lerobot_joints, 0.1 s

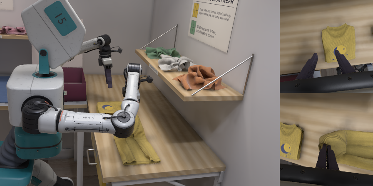R joints 88 14 -64 90 -93 101 -105, 467 19 909, 7 25 -96, 0 -97 -25, 3. L joints 112 69 -81 113 -77 107 -133, 407 328 957, 17 0 -99, 0 -100 0, 60. Torso joints 208. Base. Camera 143 -1171 1504, 27 89 -36, 96 -26 9
{"right_j1.pos": 87.6, "right_j2.pos": 14.3, "right_j3.pos": -63.5, "right_j4.pos": 89.5, "right_j5.pos": -92.9, "right_j6.pos": 100.6, "right_j7.pos": -105.4, "right_grip.pos": 2, "left_j1.pos": 112.5, "left_j2.pos": 68.5, "left_j3.pos": -81.4, "left_j4.pos": 112.8, "left_j5.pos": -77.2, "left_j6.pos": 106.8, "left_j7.pos": -133.4, "left_grip.pos": 47, "t1.pos": 208.4, "forward.pos": 0.0, "left.pos": 0.0, "turn_left.pos": 0.0}

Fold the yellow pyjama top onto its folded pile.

{"right_j1.pos": 91.0, "right_j2.pos": 8.8, "right_j3.pos": -70.3, "right_j4.pos": 83.5, "right_j5.pos": -91.7, "right_j6.pos": 99.3, "right_j7.pos": -105.0, "right_grip.pos": 2, "left_j1.pos": 112.8, "left_j2.pos": 68.3, "left_j3.pos": -81.2, "left_j4.pos": 112.3, "left_j5.pos": -77.0, "left_j6.pos": 107.2, "left_j7.pos": -133.5, "left_grip.pos": 47, "t1.pos": 204.9, "forward.pos": 0.0, "left.pos": 0.0, "turn_left.pos": 0.0}
